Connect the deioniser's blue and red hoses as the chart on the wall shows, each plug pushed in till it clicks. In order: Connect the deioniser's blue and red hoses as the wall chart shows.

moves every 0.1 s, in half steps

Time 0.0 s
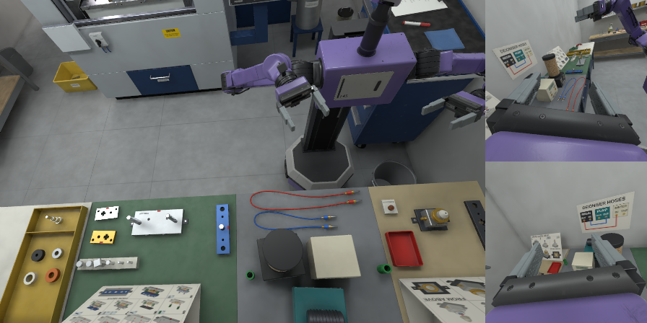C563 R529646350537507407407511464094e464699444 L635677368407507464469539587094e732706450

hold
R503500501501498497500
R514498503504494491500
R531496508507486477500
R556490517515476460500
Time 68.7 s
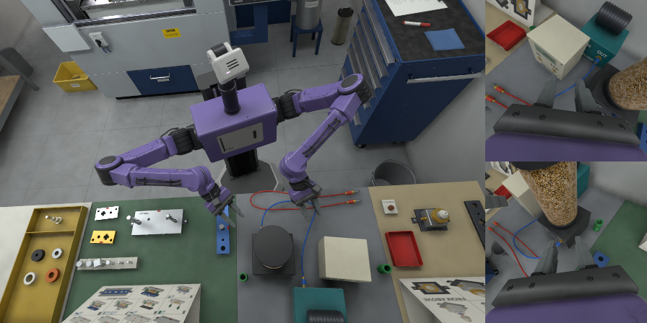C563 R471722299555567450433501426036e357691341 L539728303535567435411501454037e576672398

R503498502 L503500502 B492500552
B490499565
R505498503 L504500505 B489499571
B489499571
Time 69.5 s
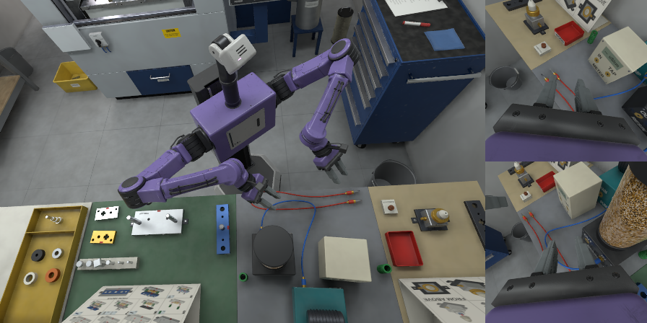C563 R505722315567567469459500409036e385690318 L569728340553567448430500429037e574672441

L499500496
R496500498
R496500498
L499500499
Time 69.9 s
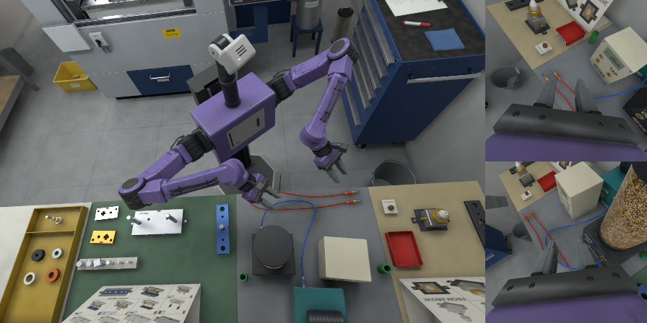C563 R505722315568567470459500409036e385690318 L569728340553567449430501429037e574672442

hold
L500500500
hold
hold
L504514499499488499500
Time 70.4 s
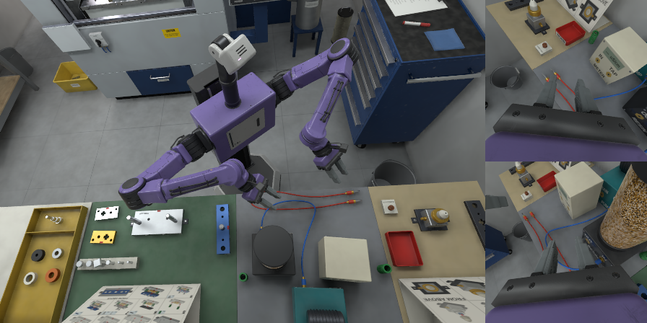C563 R505722315568567470459500409036e385691318 L569728339553567449430501428037e574672442

L509528498497474497500
L510544496499462496500
L510550494498456494500
L512554495498454494500
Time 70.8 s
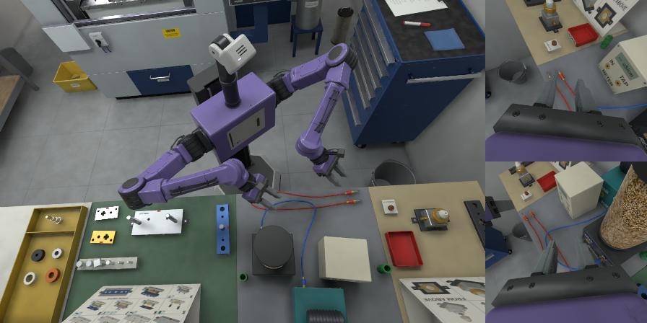C563 R505722315568567470459500409036e385690318 L570735339564565460447501415037e570670433

L512552495498454494500
L511554498499454496500
L511554498499452496500
L510554496498452494500
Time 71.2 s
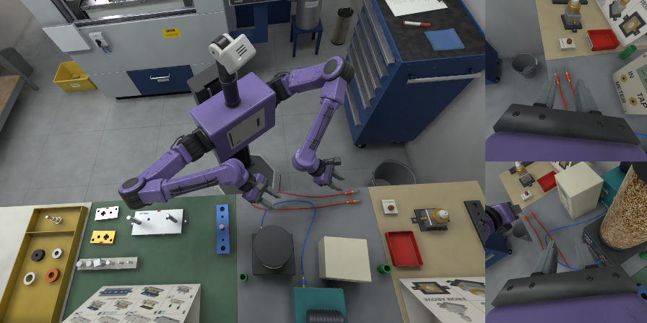C563 R505722315568567470459500409036e385690318 L572744338575563479472501404037e565671419

L509552498498452494500
L509552498499454493500
L507552499498454494500
L507550499498458494500
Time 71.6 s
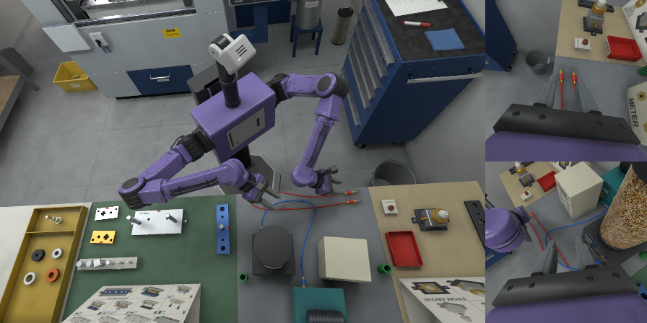C563 R505722315568567470459500409036e385690318 L574753338580560499499501400037e559676406

L504544499498462494500
L503530500499474496500
hold
L500504500500496500500
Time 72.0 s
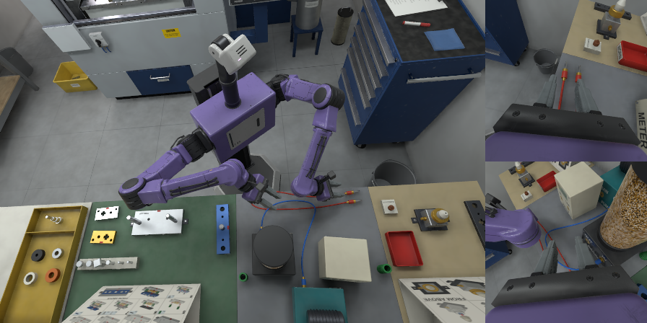C563 R505722314568567470459500409036e385690318 L574758338581558511513500401037e555681399

hold
L500500500
hold
L510506502
L525518504
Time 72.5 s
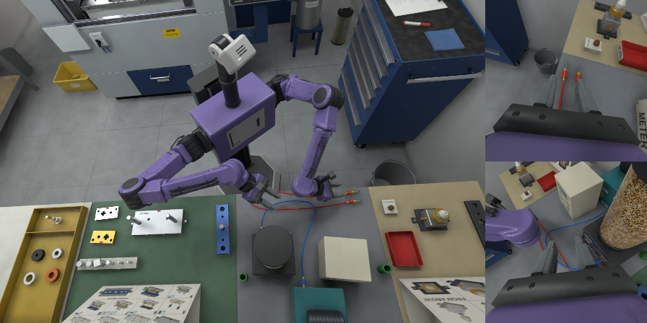C563 R505722315568567470459500409036e385691318 L575758338580559511513500401037e556682399

L542530505
L552540507
L555544507
L552544507
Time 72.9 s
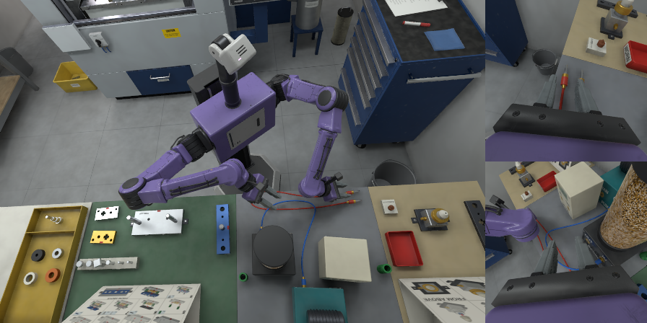C563 R505722315568567470459500409036e385691318 L583765339580559511513500401037e560685399

L544542507499498501500
L534538505
L524534503
L514526501
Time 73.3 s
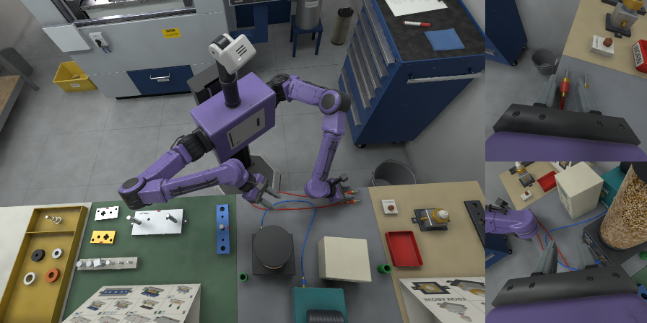C563 R505722315568567470459500409036e385691318 L589771340580559511514500401037e563690400

L506518500
L500510500
hold
hold
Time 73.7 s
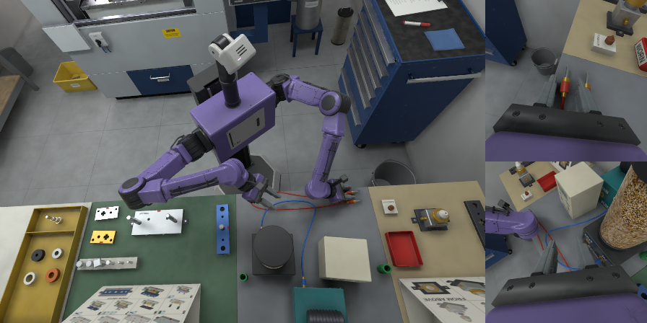C563 R505722315568567470459500409036e385690318 L589773340580559511514500401037e563691399

L500502500501500501463
hold
hold
L501502499500500500500
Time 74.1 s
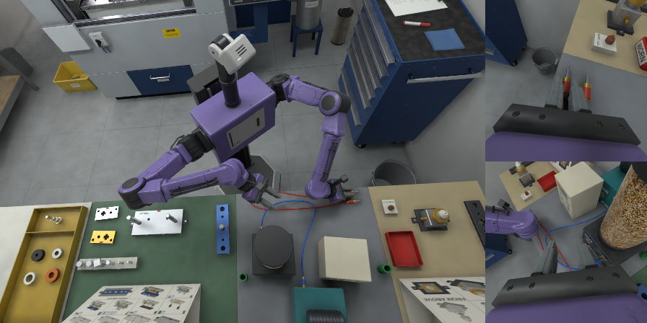C563 R505722315568567470459500409036e385691318 L589773340580559512514500401015e563691399

L500488503
L497464508
R517502504500496500500 L495432518
R546506510500490497500 L490410528
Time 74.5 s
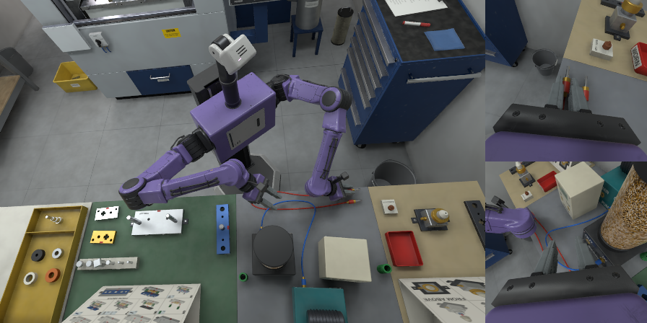C563 R506722315568567470460500408036e385690318 L589766341580559511514500401015e564688401

R583510518499482496500 L488402543500502500500
R612514521499476493500 L484406560
R628516523498472491500 L481414578500504500500
R633516526499470490500 L476420594500504500500e500426594
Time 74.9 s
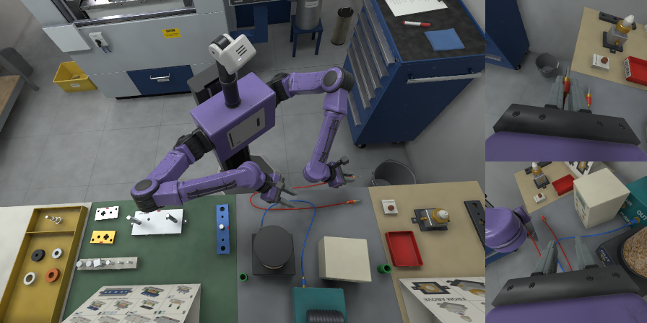C563 R524724318573565479472501404036e399686314 L586751351580559509512499401015e564676412

R632516528499470490500 L474428598501506499500
R632516528499470490500 L476438591
R632518528498470489500 L483456568503502500500
R632522525498470489500 L491476538
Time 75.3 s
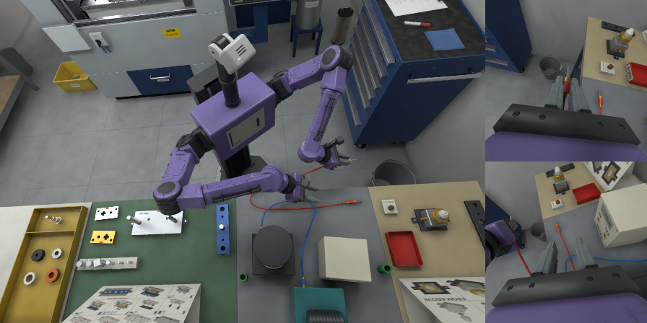C563 R546727323579561492489501401036e418686311 L582741365580559507509499400015e564666428

R629532525499472490500 L498492515
R623542521498474491500
R611558519498478491500 L500500500500500500500
R593572517498482491500
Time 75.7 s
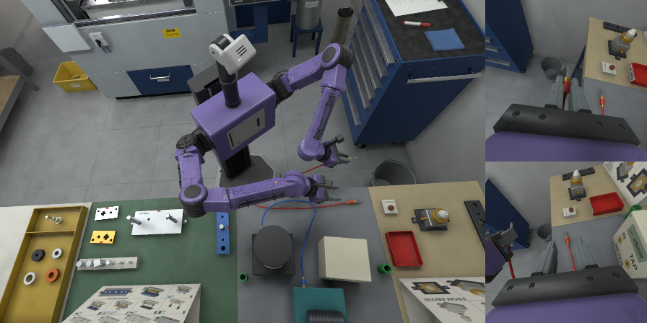C563 R566735326582558503504500400036e437692310 L582740366580559507509500400015e564665429

R569588514500488494500 L499500501
R546598507
R528600502
R518594500
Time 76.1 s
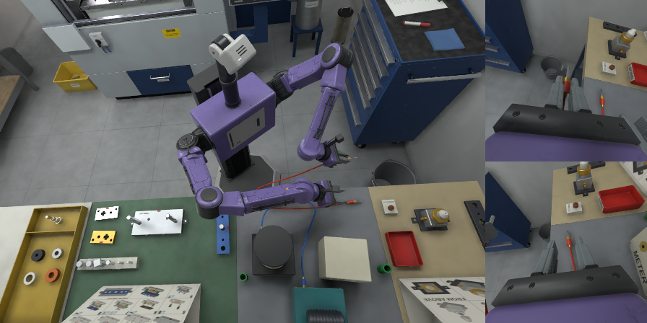C563 R574750328582556507508501400036e447701311 L582740366580559507509500400015e564665429

R511572501499500499500
R507542502
hold
hold
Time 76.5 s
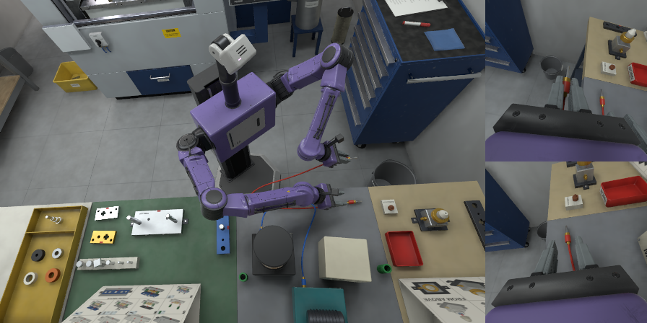C563 R575758328583556507508500400036e450706311 L582740366580559507509500400015e564665429

hold
R514514501
R528526502500500503500
R544540504500500506500
R549542504500500506500
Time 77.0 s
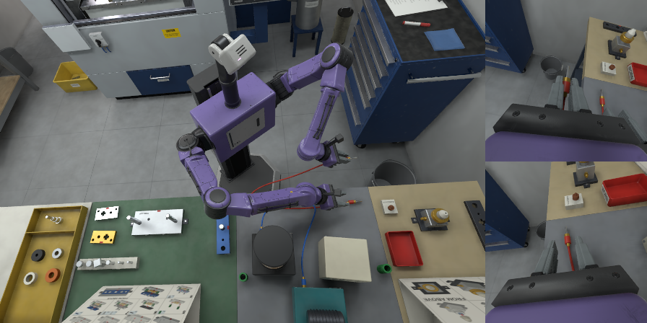C563 R579761328582557507508500400036e454708312 L582740366580559507509500400015e564665429

R549544504
R544542504500500503500
R534540502
R525536501
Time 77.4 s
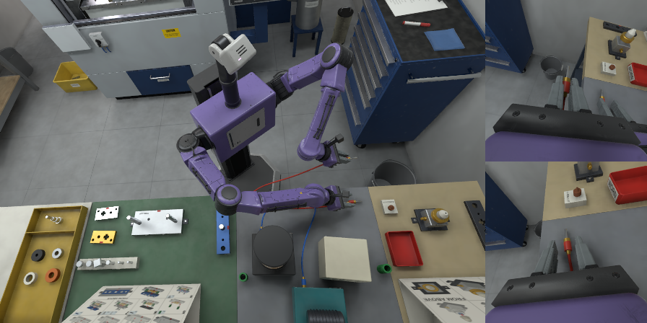C563 R587768329581559507508500400036e462713317 L582740366580559507509500400015e564665429

R516530499
R508522500
hold
hold
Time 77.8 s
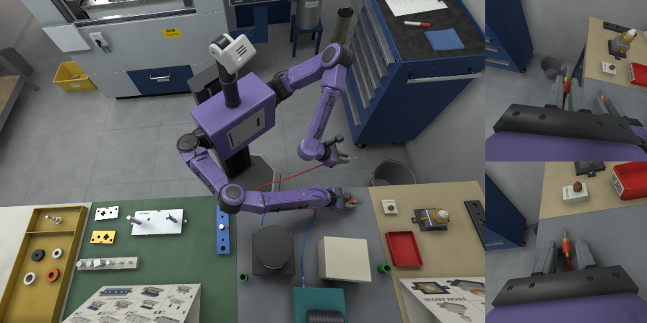C563 R589773329581559507508500400036e464717318 L582740366580559507509500400015e564665429

hold
R500500500500500500464
hold
hold
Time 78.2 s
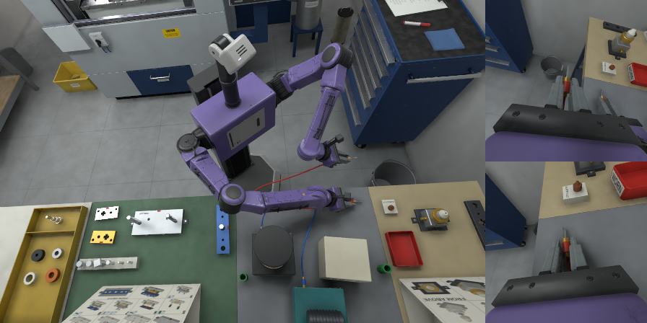C563 R589773329581559507508500400016e464717318 L582740366580559507509500400015e564665429

hold
R499496501 L503498500500502500500
R500474506500502500500 L511488501500512500500
R497448511500506500500 L523478501500522500500
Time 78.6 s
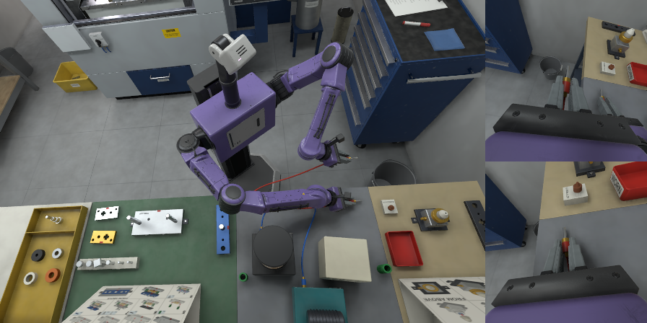C563 R589771329581559506508500400015e464716318 L583740366580559505506500400015e564665430

R493424525499518499500e493440501 L535466503500534500500
R484414536499532499500 L542460505499542499500
R478412541499544496500 L544456504499546499500
R469416538499548496500 L540458499499548499500
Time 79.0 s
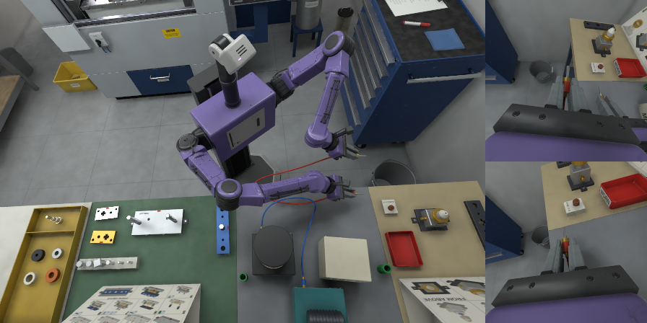C563 R586757335581558492490500401015e463705319 L590733367580559486482500402015e569666445

R457424530499550496500 L533464489500548500500
R445432522500550497500 L524472479501548499500e541554582
R433440514500550497500 L513480467501548499500
R422448508499548499500 L507486459500550500500
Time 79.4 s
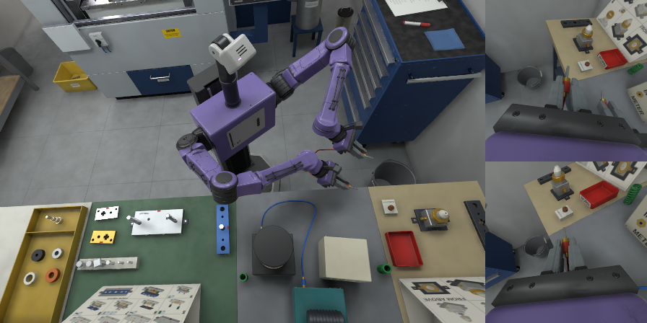C563 R577746338577556469463500407015e461694321 L594729363573559465456501410015e574673459

R412454503500548500500 L500490452501550501500
R404458500499550501500 L493492447501548501500
R401462497501550501500 L488496441501548501500
R398466494500550503500 L484500437501548501500
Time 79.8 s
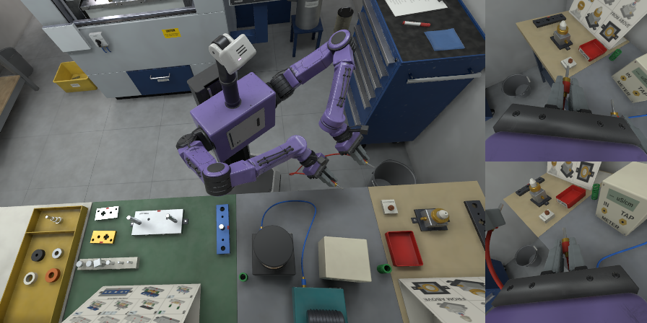C563 R561739338566555449439501421015e457683325 L593728354560560447433501426015e578680464

R399470488501550501500 L481504434501550501500
R399474483500550503500 L477506432501550501500
R398480478503550503500 L473508430501550501500
R400484474503550503500 L470510427501548501500
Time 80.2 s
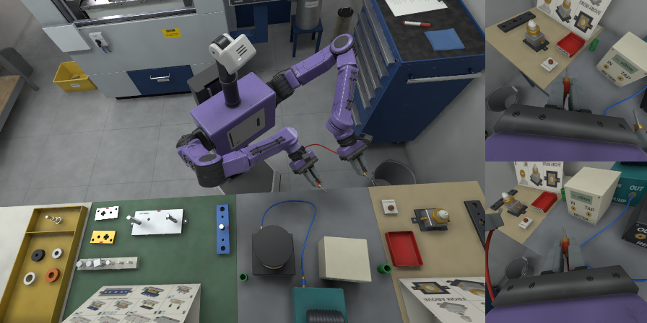C563 R545734336550556433419501441015e453674328 L589729343542561433415502448015e581683462

R401488470503550503500 L469510426501548501500
R403492466503550503500 L469512426501548501500
R404496462503550503500 L467510427501550504500
R406498460503550503500 L469512429501550504500
